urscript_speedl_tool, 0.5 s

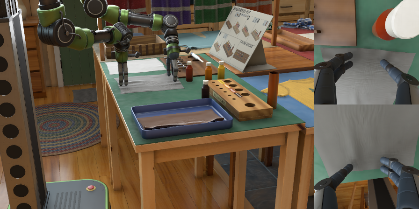R -173 564 1780, -1 100 -1, 17 -1 -99, 63, tips 0 -41 145, 12 40 146, -12 40 147. L 59 562 1820, -1 100 2, 17 2 -99, 64, tips 0 41 146, 12 -40 147, -12 -40 147. Base. Camera 1389, -1 36 93, 100 3 0

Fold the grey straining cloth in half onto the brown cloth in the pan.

speedl(in_tool([0.001, 0.000, 0.004, 0.00, 0.01, -0.01]), a=5) # right
rq_move(126) # right
set_thumb([0.000, 0.000, 0.000]) # right
set_index([0.000, 0.000, 0.000]) # right
set_middle([0.000, 0.000, 0.000]) # right
speedl(in_tool([0.002, 0.001, 0.004, 0.00, 0.00, 0.00]), a=5) # left
rq_move(126) # left
set_thumb([0.000, 0.000, 0.000]) # left
set_index([0.000, 0.000, 0.000]) # left
set_middle([0.000, 0.000, 0.000]) # left
set_base([0.000, 0.000, 0.000])
